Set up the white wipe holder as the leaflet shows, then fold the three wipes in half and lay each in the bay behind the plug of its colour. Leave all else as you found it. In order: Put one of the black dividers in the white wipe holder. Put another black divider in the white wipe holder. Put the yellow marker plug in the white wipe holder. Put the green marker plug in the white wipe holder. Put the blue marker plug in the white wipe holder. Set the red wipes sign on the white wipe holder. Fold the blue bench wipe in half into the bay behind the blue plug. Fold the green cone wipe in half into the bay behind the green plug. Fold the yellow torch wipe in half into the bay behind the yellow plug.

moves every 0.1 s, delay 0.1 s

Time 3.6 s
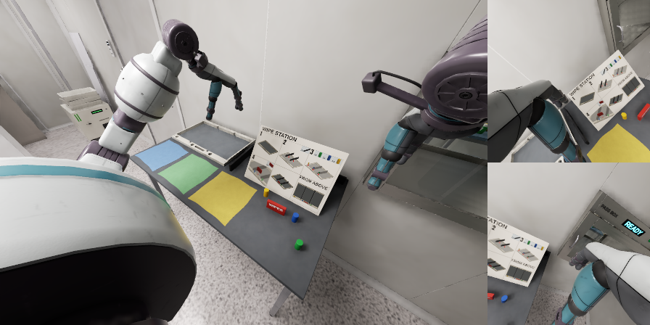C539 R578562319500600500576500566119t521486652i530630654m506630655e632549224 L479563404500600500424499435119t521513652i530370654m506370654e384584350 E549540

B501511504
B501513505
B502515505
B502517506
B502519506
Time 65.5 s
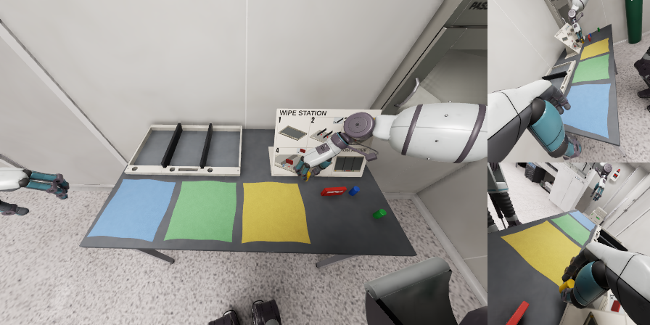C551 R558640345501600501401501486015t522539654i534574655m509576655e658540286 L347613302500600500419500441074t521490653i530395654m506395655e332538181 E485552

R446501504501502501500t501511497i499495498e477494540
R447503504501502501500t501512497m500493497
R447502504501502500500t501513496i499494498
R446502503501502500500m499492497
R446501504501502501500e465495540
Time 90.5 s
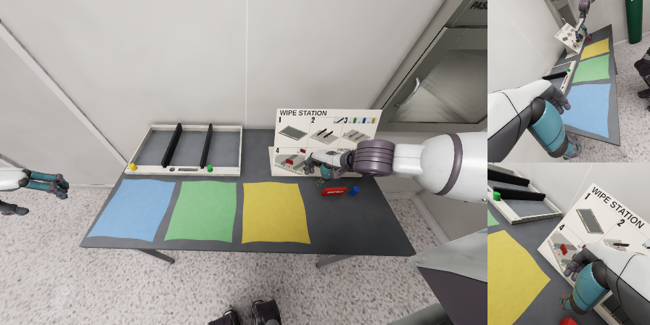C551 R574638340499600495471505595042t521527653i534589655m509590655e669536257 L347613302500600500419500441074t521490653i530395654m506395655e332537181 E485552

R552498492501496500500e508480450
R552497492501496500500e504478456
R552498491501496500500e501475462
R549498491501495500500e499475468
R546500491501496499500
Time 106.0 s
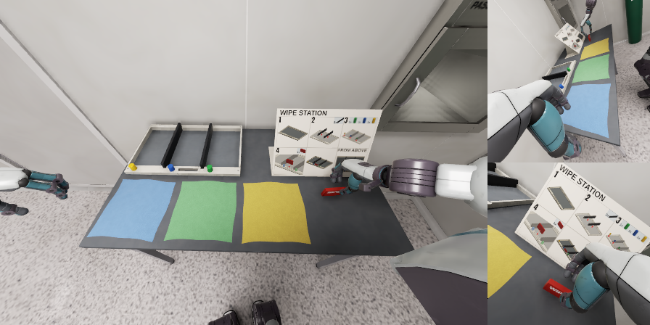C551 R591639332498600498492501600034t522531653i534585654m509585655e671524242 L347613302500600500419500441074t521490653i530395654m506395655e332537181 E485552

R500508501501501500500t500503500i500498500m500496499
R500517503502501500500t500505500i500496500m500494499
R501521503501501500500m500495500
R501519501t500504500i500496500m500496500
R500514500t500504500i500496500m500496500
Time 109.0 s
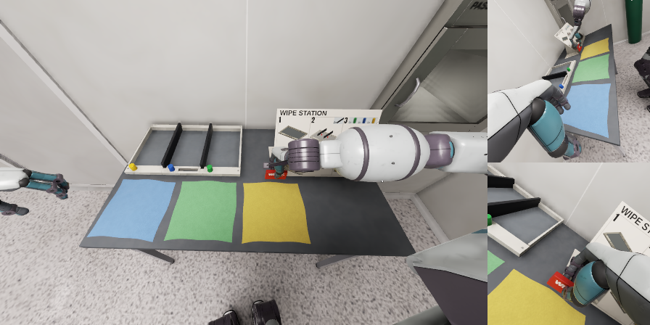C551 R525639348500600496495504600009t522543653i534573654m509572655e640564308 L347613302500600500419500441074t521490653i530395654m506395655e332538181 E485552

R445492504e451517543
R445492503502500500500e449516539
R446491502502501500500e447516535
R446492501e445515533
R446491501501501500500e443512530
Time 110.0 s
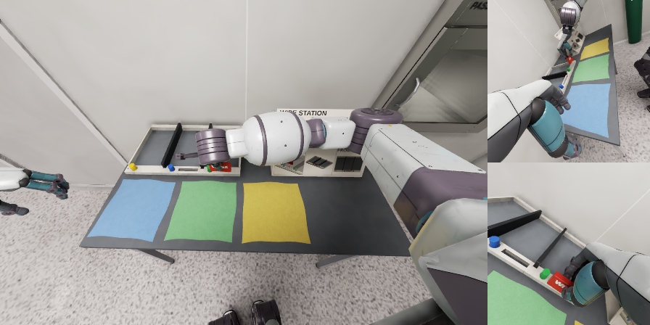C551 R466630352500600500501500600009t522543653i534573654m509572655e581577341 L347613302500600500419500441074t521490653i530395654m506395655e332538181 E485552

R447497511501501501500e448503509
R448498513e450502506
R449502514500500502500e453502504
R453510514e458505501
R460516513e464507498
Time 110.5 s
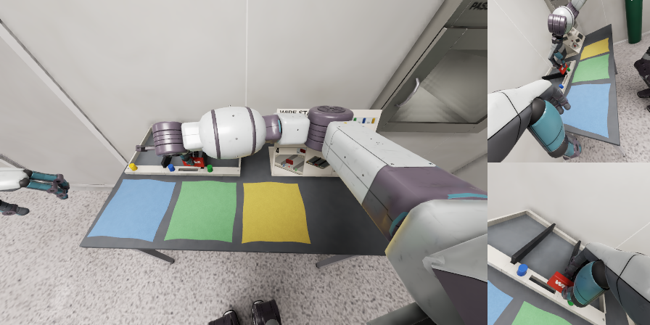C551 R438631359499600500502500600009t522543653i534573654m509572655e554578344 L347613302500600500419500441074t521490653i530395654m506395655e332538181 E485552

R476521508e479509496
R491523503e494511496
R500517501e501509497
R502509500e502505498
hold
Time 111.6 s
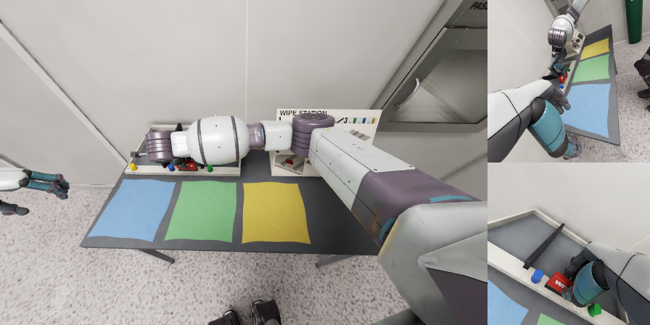C551 R431641361498600500501500600009t522543653i534573654m509572655e548583342 L347613302500600500419500441074t521490653i530395654m506395655e332538181 E485552

R499506499500495499500
R500505500t501514496m499490496
R500505500
R500506500
R500506500
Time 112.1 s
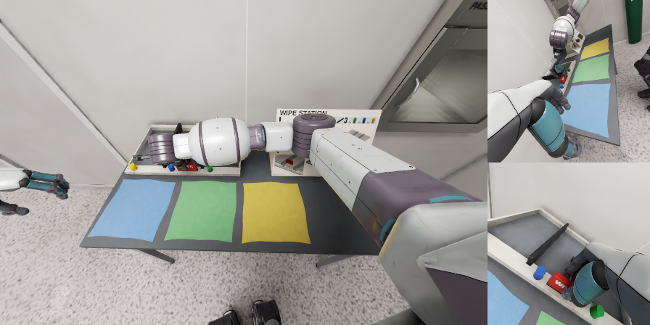C551 R431644360499600500496500600009t522543653i534573654m509571655e549584342 L347613302500600500419500441074t521490653i530395654m506395655e332538181 E485552

R500506500
R500500500
R499498500
hold
hold
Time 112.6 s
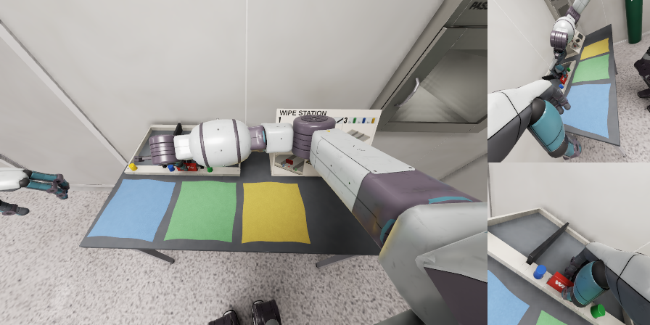C551 R431644361499600500496500600009t522543653i534573654m509571655e549584342 L347613302500600500419500441074t521490653i530395654m506395655e332538181 E485552

hold
hold
R499505500t501518494i499492498m499490495
R499510500t501522493i498491497m498488494
R500512500t501522492
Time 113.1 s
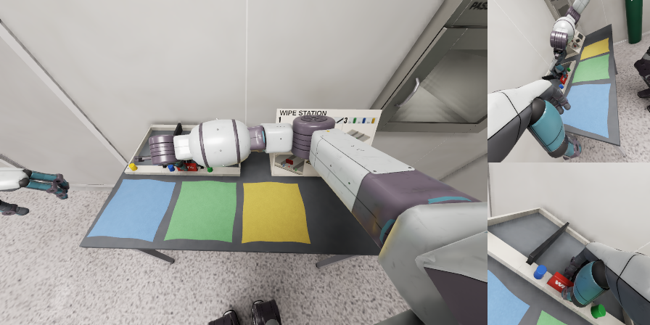C551 R431645361499600500496500600009t522543653i534573654m509571655e549584342 L347613302500600500419500441074t521490653i530395654m506395655e332538181 E485552

R500510500
R500506500t502522492i499490496
hold
hold
hold
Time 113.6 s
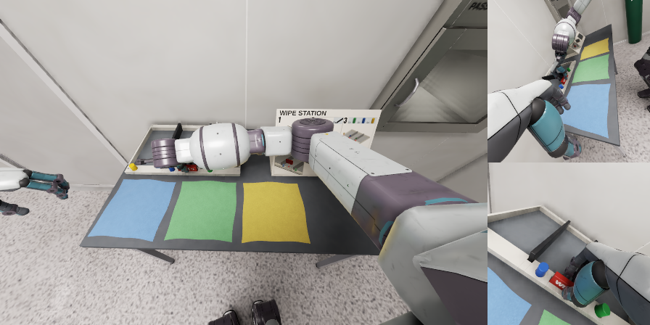C551 R431648361499600500496499600008t521543653i534572654m508571654e548586341 L347613302500600500419500441074t521490653i530395654m506395655e332538181 E485552

R500504500t501511497i499495499m500494498
R500502500t500501500i499500500m500500501
R500501500t500499500i500501500m500501500
R500499500
R500494500t500500499i500501499m500501499
R500488500t500500499i500501500e500492503
R500482500t500496500i500505500m500505500e500488505
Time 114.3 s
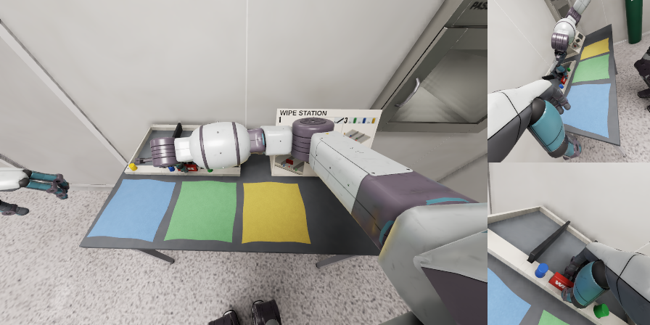C551 R431646360499600500496500600013t521541653i534574654m508573654e549586341 L347613302500600500419500441074t521490653i530395654m506395655e332538181 E485552

R500476500t500491500i500509500m500511500e500487505
R500465500t500488500i500511500m501513500e499484506
R500455500t500488500i500512500m501513500e499479508
R500451500t500489500i500512500m501511500e498478508
R500454500t500489500i500512500m500511500e497479507
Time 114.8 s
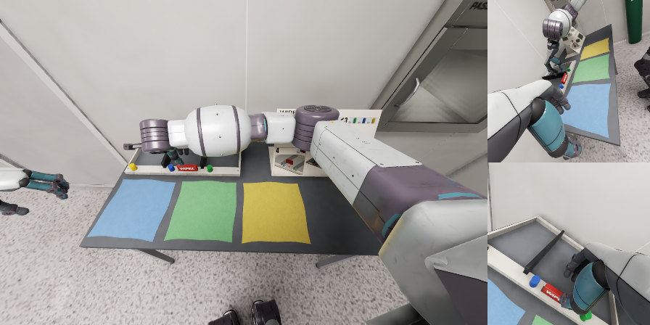C551 R431625360499600501496499600043t521527653i534590654m509589654e549575345 L347613302500600500419500441074t521490653i530395654m506395655e332538181 E485552

R500471501t500491500m500509500
R500491500
hold
hold
hold
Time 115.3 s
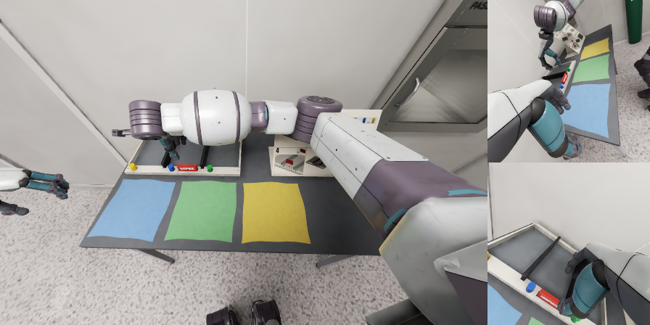C551 R431618361499600500496500600060t521518653i534598654m509598654e548572346 L347613302500600500419500441074t521490653i530395654m506395655e332538181 E485552

hold
B500502498
B500506493
B501513487
B502520480
B502525474
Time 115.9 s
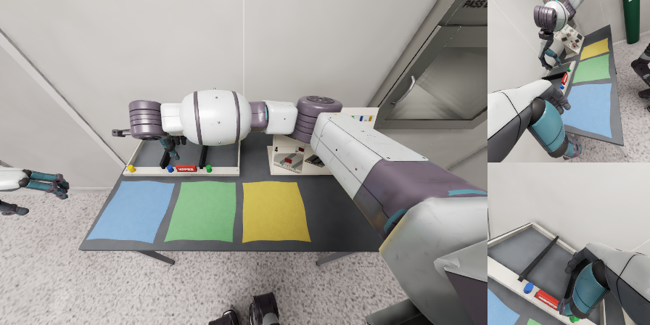C551 R431618361499600500496500600060t521518653i534598654m509598654e547572346 L346612302500600500419500441074t521490653i530395654m506395655e331538181 E485552

B502529470
B503532467
R500500500 B503534465
B503534465
B503532467
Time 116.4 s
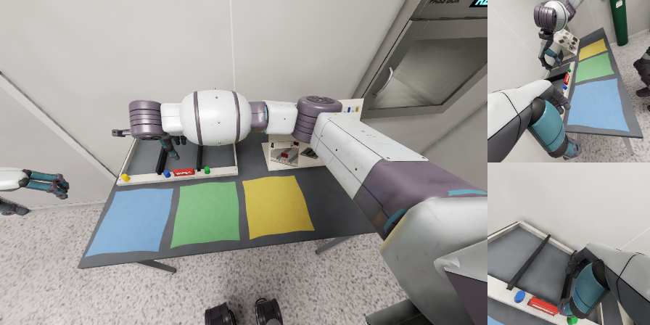C551 R431618361499600500496500600060t521518653i534598654m509598654e548572346 L347613302500600500419500441074t521490653i530395654m506395655e332538181 E485552

B502528471
B502524475
B501519481
B501512487
B500505494
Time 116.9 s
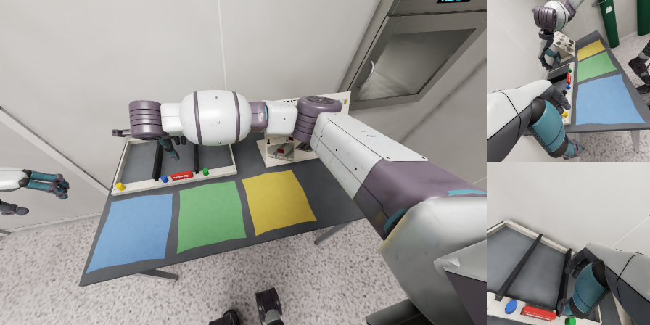C551 R431618361499600500496500600060t521518653i534598654m509598654e549572346 L347613302500600500419500441074t521490653i530395654m506395655e332538181 E485552

hold
hold
hold
hold
hold
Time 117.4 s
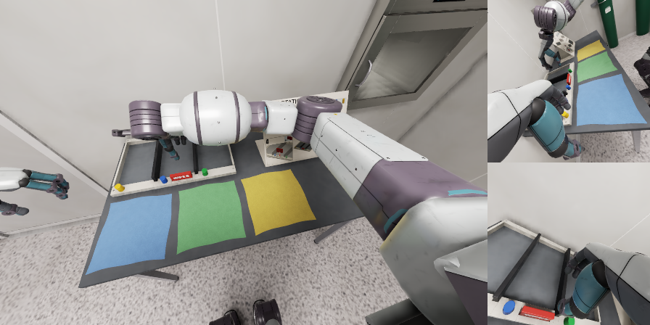C551 R431618361499600500496500600060t521518653i534598654m509598654e548572346 L347613302500600500419500441074t521490653i530395654m506395655e332538181 E485552

Ri500501501
Rt500494501i499508502m500504501
Rt500484501i498514502m499513501
Rt500475500i497525500m498524501
Rt501475498i497524497m497527499
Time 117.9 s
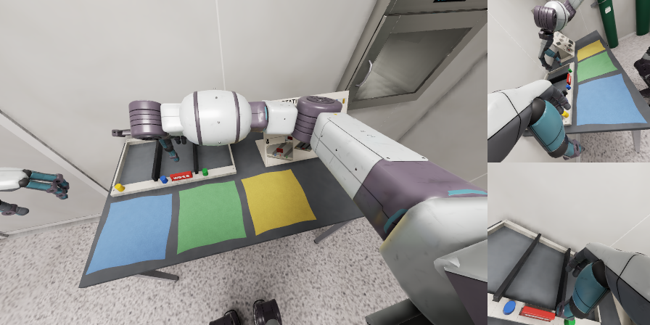C551 R431618361499600500496500600088t521504654i532613657m508611656e548572346 L347613302500600500419500441074t521490653i530395654m506395655e332538181 E485552

Rt501483498
Rm499510499
hold
hold
R499501492500496500500t500507501i500501499m500497500 L510506502500503500500t500497500i500503500m500503500
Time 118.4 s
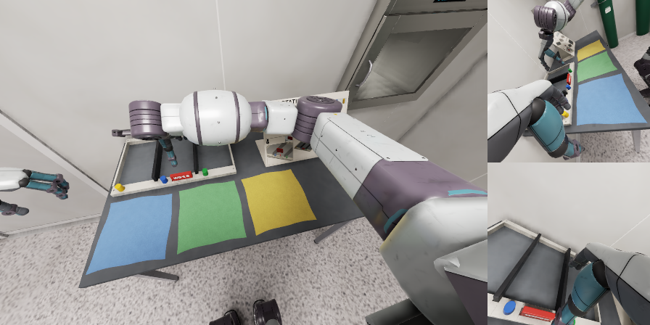C551 R431618361499600500496500600119t522487652i530624655m506630655e548572346 L347613302500600500419500441074t521490653i530395654m506395655e332538181 E485552

R498503482500492500500t500510501i500498499m500493500 L521513505500506500500t500494500i500505500m500505500
R498505471500487500500t500512501i500495499m500490500 L530521508501510499500i500505500m500505500
R499505462500484500500t499511500i500494499m500489500e509502500 L535526510502512499500t500495500i500505500m500505500
R502504453499482500500t499511500i500492499m500489500e511502500 L539530512502512500500t500496500i500505500m500505500
R504503448499481501500t499511500i500491500m500489500e511503499 L541532513502512500500t500501500i500501500m500501500
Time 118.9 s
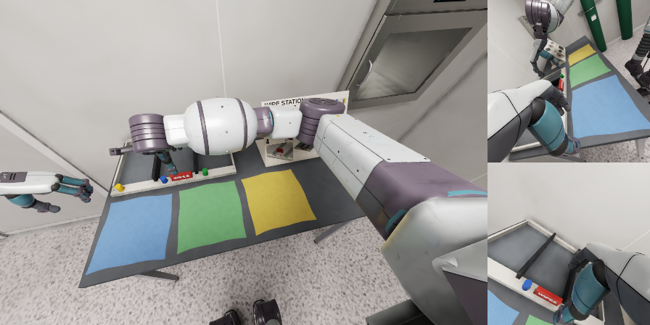C551 R431620343499600501471499596093t521503653i530616655m506617655e552573346 L363624306501600502410502457061t521483653i530402655m506402655e331550189 E485552

R503502448499481501500t500511500i500490500m500489500e509503499 L541533514501513499500t500494500i500504500m500502500
R500501450499481501500t500511500i500490500m500489500e505502499 L539533515500514499500t500499500i500501500
R495500454499481501500t500510500i500489500m500489500e500502499 L539530516499513501500t500497500i500502500
R492501457498481501500t500498500i500495500m500494500e495502499 L538526515499511502500
R489502459498481500500t501504500i500497500m500498500e492502499 L530522512500507502500
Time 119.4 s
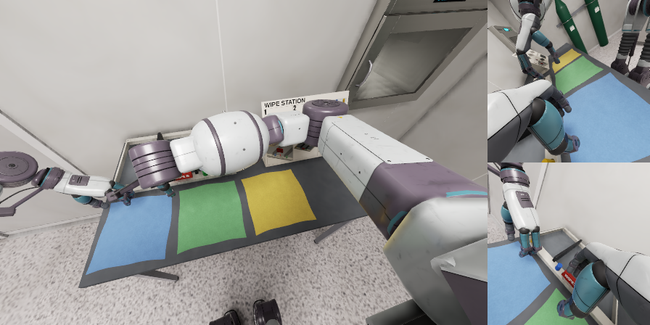C551 R430620317497600500440499580064t521517653i530601655m506601655e553574345 L385641314501600502402501480056t522480653i530404655m506403655e335571205 E485552

R486503460499481500500t500498500i500499500m500499500e488502499 L520519508500504501500
R483506461499481500500t500503500i500495500m500495500e484502499 L510512504
R482512462499481499500i500498500m500499500e482505498 L503509501500501500500
R480517464499481499500t501511499i500493499m500496499e478506496
R478522465499482498500t500501500i500499500m500498500e475507495
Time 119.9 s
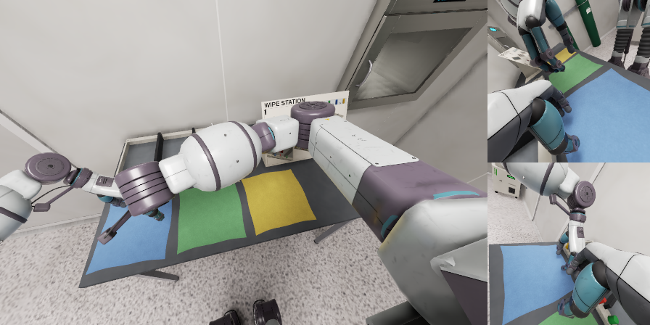C551 R421625296499600499415500553059t521519653i530597655m506598655e543576345 L390648317500600501401500484056t522480653i530404655m506403655e337577210 E485552

R477527468500482498500t500501500i500499500m500499500e473508494
R476527471501481498500m500499500 L500500500
R477523476501481499500
R477518481500481500500
R478514484500481501500
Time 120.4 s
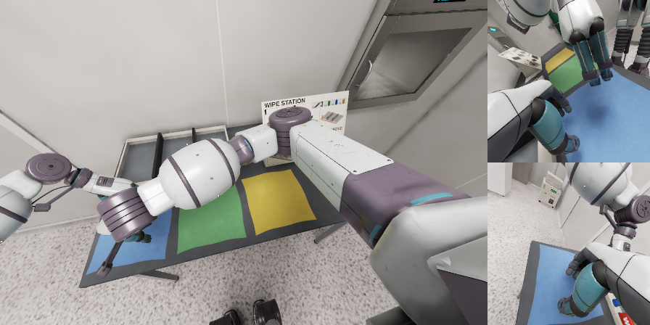C551 R409638281503600501402503520056t521520653i530596655m506596654e529579342 L390648317500600501401500484056t522480653i530404655m506403655e337577210 E485552

R479511486499482502500e485495499
R480509488499482502500
R481509490499483502500
R485510493498487502500
R489512496498490502500
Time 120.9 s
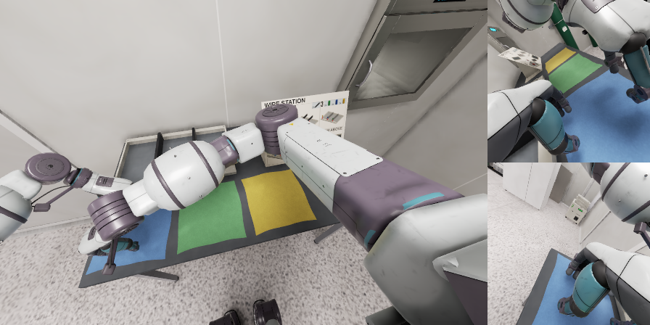C551 R399644274501600500401501489056t521520653i530596655m506596654e521576341 L390648317500600502401500484056t522480653i530404655m506403655e337577210 E485552

R494510498499494501500
R498506499
R500503500
hold
hold
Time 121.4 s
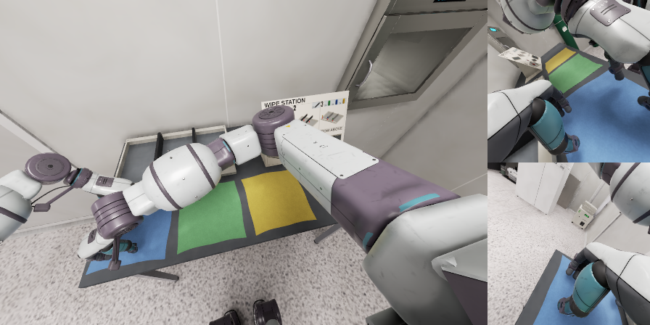C551 R397647274500600500401500483056t521520653i530596655m506596654e520577340 L390648317500600502401500484056t522480653i530404655m506403655e336577210 E485552

R500510504 L502509504
R499518507500499500500e503506498 L503518507501500500500
R500520506e502507498 L503519506
R499514503e501506498 L501514503
R500511500e501506498 L500511500
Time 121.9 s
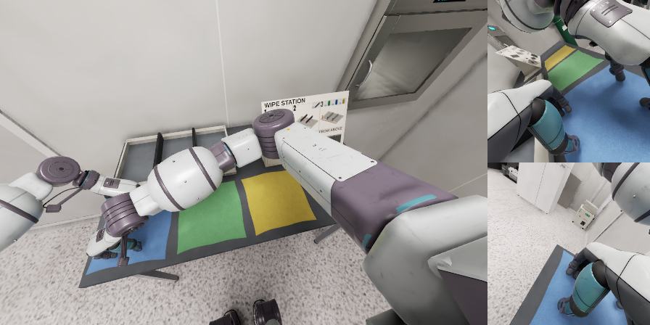C551 R397654276500600499402500483056t521520653i530596655m506596654e521580339 L391655319500600502401500484056t522480653i530404655m506403655e338581211 E485552

R500506500e501503499 L500506500
R501506500e501503499 L500504500
Re501504499 L500503500
R500506500 Li500499500
hold
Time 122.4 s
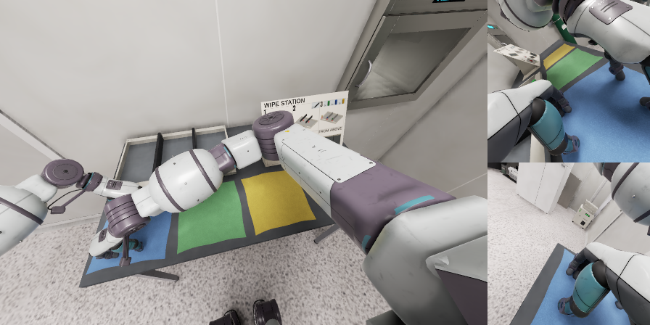C551 R396655276500600500401500483056t521519653i529596654m506596654e520580339 L391656319500600502401500484056t521480653i530404654m506403655e338582212 E485552

hold
Rm499501500
Rt501502500i501499500m499499500 Lt500499500i500501500m500502500
R502505501t500505500i501496500m500496500 L501503500t500495500i500505500m500505500
R503504501 L502503501m500505500
R503504500t500505500m500496500 L503503501m500505500
R503503501t500505500i500495500m500496500 L503503501i500505500m500505500
R503503501i500495500m500496500 Lt500495500i500505500m500505500
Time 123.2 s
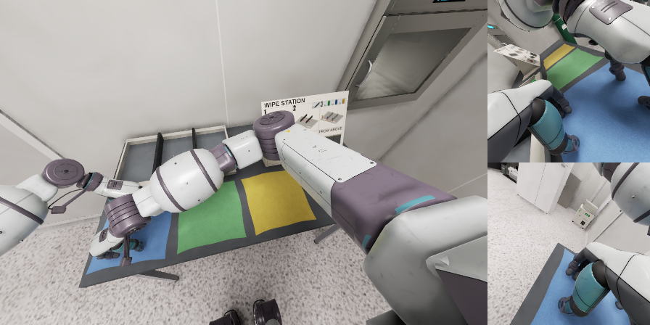C551 R397655276500600499401500483050t521522653i530594655m506592654e521580339 L392656319500600502401500484051t521480653i530407654m506409655e338582213 E485552

R503503501t501504500m500496500 L502503500i500505500m500505500
R503504501t500504500i500495500m500496500 L503503501t500494500i500505500m500505500
R503504501t500504500i500495500m500496500 L503503501i500505500m500505500
R503503501t500504500i500494500m500496500 L503503501t501493500i500505500m500505500
R504504501t500504500i500498499m500496500 Lt501493500i500506500m500505500
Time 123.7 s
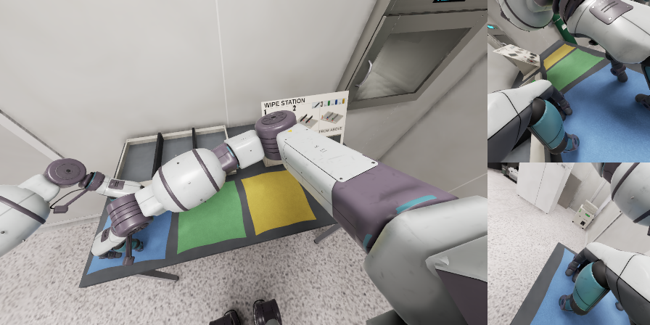C551 R398655276499600499402499483042t521527653i530593655m506585654e523581340 L393656320500600502401500484042t521477654i530412655m506417655e339582213 E485552

R504504501t500505500m500496500 L503503500t501493500i500506500m500505500
Rm500496500 L503504500t500492500i500506500m500505500
R503503501t501504500m500496500 L502504501t500492500i500507500m500505500
R503503501t501504500i500501500m500496500 L502504501t500491499i500507499m500505500
R502504501m500496500 L503504501t500490499i500508499m500505500
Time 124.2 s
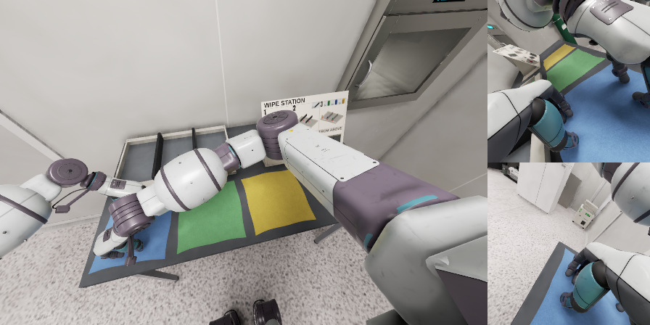C551 R400655277500600500402500483031t521534653i530591654m506579654e524581340 L394656320500600502401500484031t521473654i530418655m506425655e339583213 E485552

R502504501t501503500m500496500 L502503500t500490499i500508499m500505500
R503503501t500503500i500501500m500496500 L503503500i500506500m500505500
R503503501500500501500t500503500m500496500 L504503501t501490499i500505500m500506500
R503503501t500503500m500496500 L504503501t501489499i500505500m500506500
R503503501i499501500m500496500 L504504501i500506500m500506500
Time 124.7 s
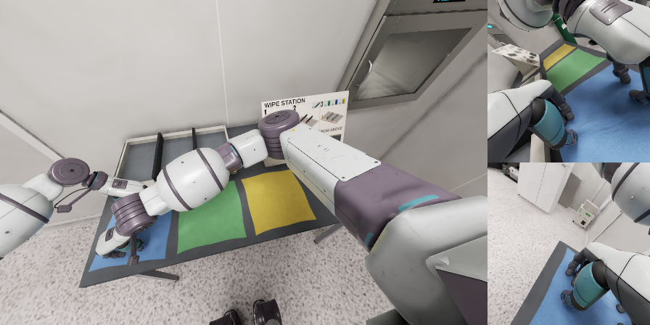C551 R401655277500600500402499483025t521538653i530592654m506573654e526581340 L396656320499600502401500484018t521469654i530428655m506433655e339583214 E485552

R503503501t500502500m500496500 L504503500t500489499i500506500m500506500
R503504500t500502500m500496500 L504503500t500488499i500506500
R503503501m500496500 L504504501t500489499i500507500
R503503501t500501501m500495500 L504504501t501489499i500506499
R503504501i500501500m500495500 L504504500t500488499
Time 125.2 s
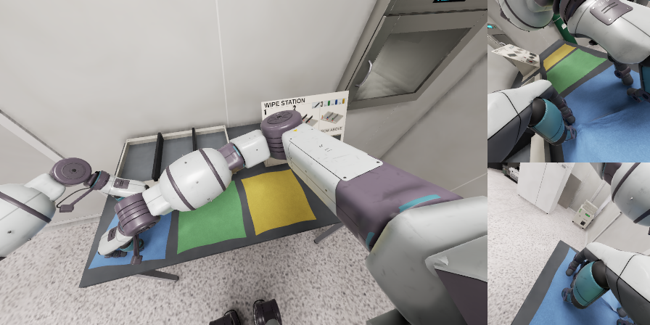C551 R403655277499600500402499483017t521543652i529594654m506567654e527581341 L397656320499600502401499484004t521462655i530436655m506439655e339584214 E485552

R503504501t500501501m500495500 L504503500t500487498
R503504501t500501501m500495500 L504504501t501486498
R504504501t500501501 L504504501t501489497i500503499m500501499
R504504501t500502501m500499500 L505503501t502483495i500507498m500504498
R505504501t500503500 Lt502476493i499511496m501506497
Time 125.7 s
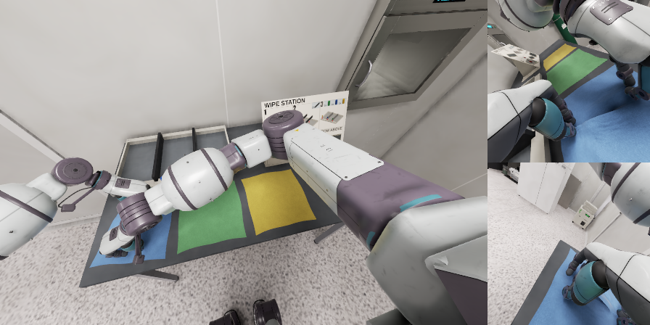C551 R404655277499600500402499482012t521547653i529594654m506563655e528581341 L398656321499600502401500484000t520457655i530439654m506439655e340584215 E485552

R505504501t500504500m500499499 L505503501t503476492i499511495m501506496
R505504501t500504500 Lm501507496
R504503501 L504503500
R504503501t500503500 L504503501
Rt500501500
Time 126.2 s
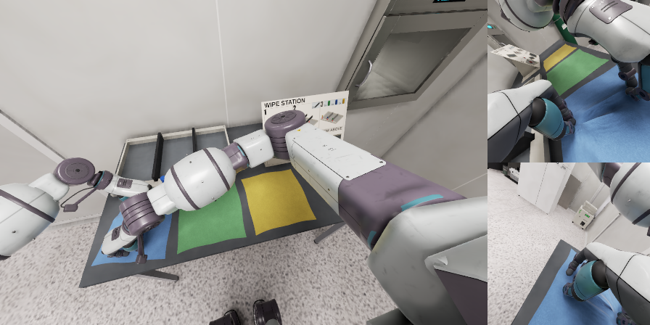C551 R405655277499600500402499482007t521552653i529594654m505565655e530581341 L400656321499600502401500484000t520453654i529441653m506438655e340585215 E485552

Rt501506498i500496500m501495498
Rt501512496i500492500m501493497
Rt502515494i500490499m501492496
Rt501513495i500492499m500493497
Rm500493497
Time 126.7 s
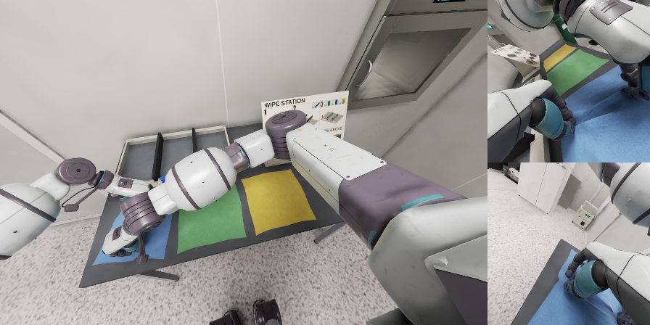C551 R406655278499600500402499482000t523563650i529587654m506561654e530581341 L400656321499600502401500484000t520453654i529441653m506438655e340585215 E485552

Ri500496499
hold
R501500501t499501500 L501501500t503481494i500509497
R501497501i500498500 L501498500
R500494500 L501494500m500507497
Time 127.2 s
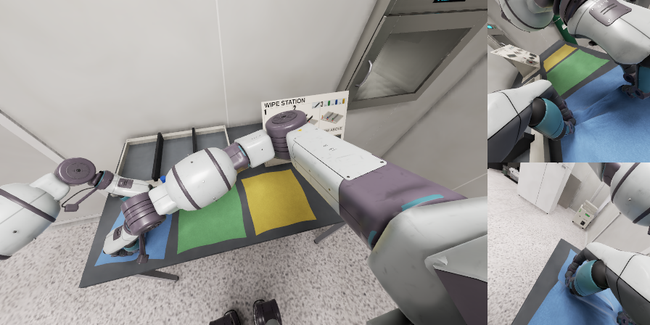C551 R406655278499600500402499483000t524567648i529584653m506557652e530581341 L400656320500600502401500484000t520452654i531441654m506438655e340585215 E485552

R500491499 L501489500
R500486499m500499500 L500484500t503483494
R499481500 L500480500i498509496
R499480500t499501500 L500480500
R500483500 L499483500
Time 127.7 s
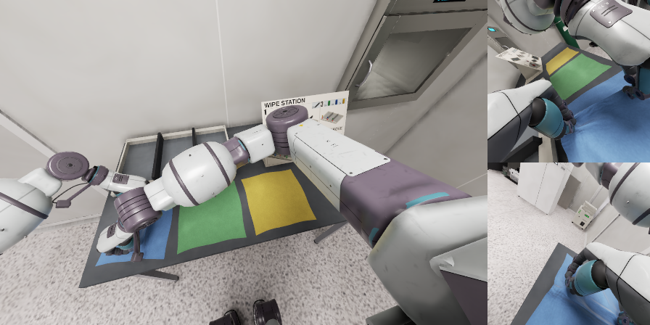C551 R406646278499600500402499483000t524567648i529584653m506556652e530577343 L400647321500600503401500484000t520451654i530440654m505439655e338582215 E485552

R500489500 L500490500
L500496500
Rt499498500m500503500
R500500500
Rm500503500
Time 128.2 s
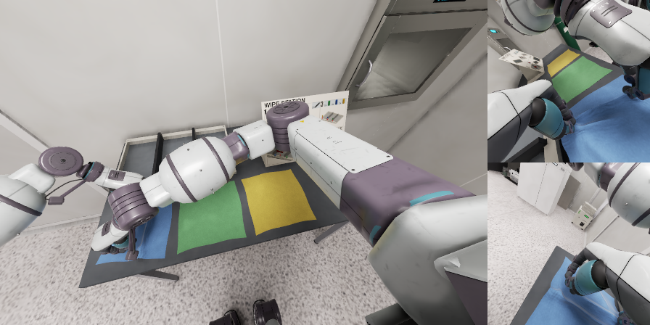C551 R406644277499600500402499483000t523567648i529584653m506558652e530575343 L400644321500600503401500484000t520451654i530440654m505439655e338581214 E485552

R499501500t499492502i500501500m500507502 L499501499
R498504500t498476505i500505501m499515503 L496502498
R497506499t499465505i500510501m499530504 L494503498
R497505499t498463504i500510501m499530502 L494503498
R497505499t499473501m501520500 L495503499
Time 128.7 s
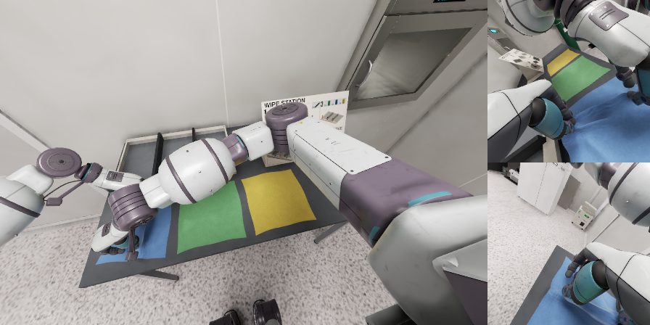C551 R405645277499600500402499483032t522536654i529592654m505584656e529576342 L398645320500600502401501484000t520451654i530440654m505439655e338580213 E485552

R498505499m501511499 L495502499
R498504499 L495502498
R498503500 L495502498
R498504500 L496502499
R499504499 L496502499
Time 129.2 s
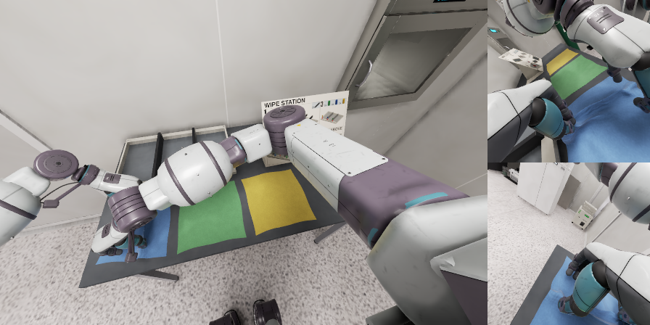C551 R403647277499600500402499483053t521521653i529595655m506595655e528578342 L396646319500600502401501484000t520451654i530440654m505439655e338580212 E485552

R499503499 L497502499
R499502500 L498501500
L499501500
L499500500
R500501500 L499500499
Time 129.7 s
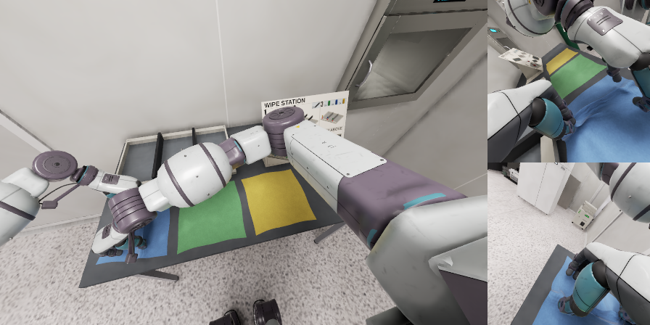C551 R403648277499600500402499483053t521521653i529595655m506595655e527579341 L395647319500600502401501484000t520451654i530440654m505439655e337579212 E485552

hold
hold
hold
R498506504500501500500
R496512507500503500500
R497512506
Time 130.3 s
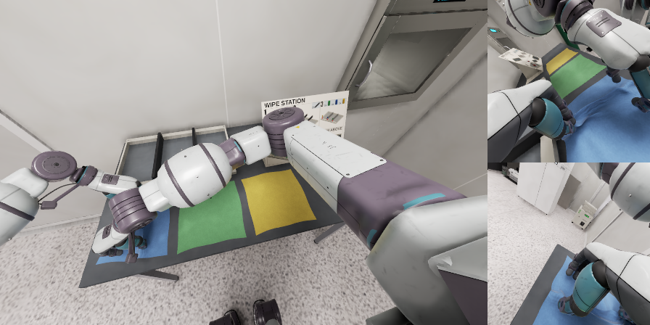C551 R403649277499600500401499483053t521521653i529595655m506595655e527579341 L394647319500600502401500484000t520451654i530440654m505439655e337579211 E485552

R499509503500501500500
R500507501
R500506500
R500504500
R500503500
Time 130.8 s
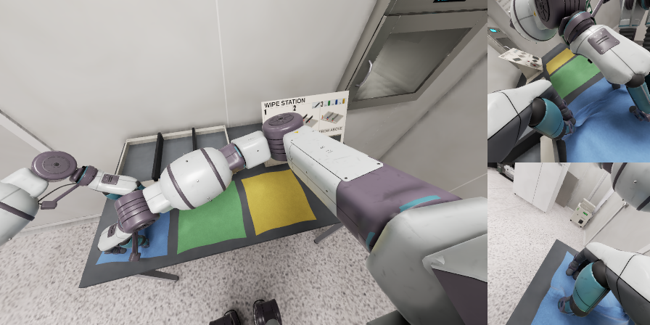C551 R402655279499600499401499486053t521521653i529595655m506595655e528583340 L394647319500600502401500484000t520451654i530440654m505439655e337579211 E485552

hold
hold
R499502500t500505500i500496500m500496500
Rt500507500i500495500m500495500
R498502500t500507500i500495500m500495500
R497503500i500495500m500495500
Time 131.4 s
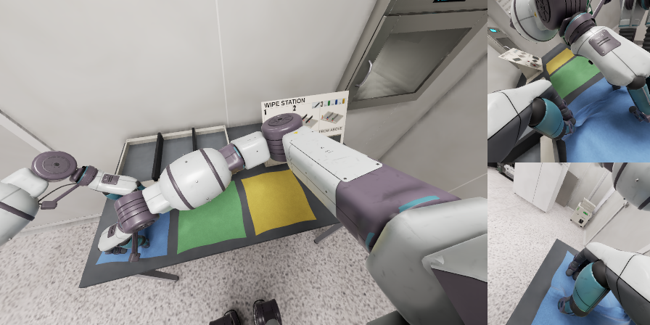C551 R401655279500600500401500486050t521521654i529591655m506592655e527583340 L394647319500600502401500484000t520451654i530440654m505439655e337579211 E485552

R497503500i500495500m500495500
R497503500i500495500m500494500
R497502500t500508499i500494500m500494500
R497503500i500494500m500494500
R497503500t500507500i500494500m500494500
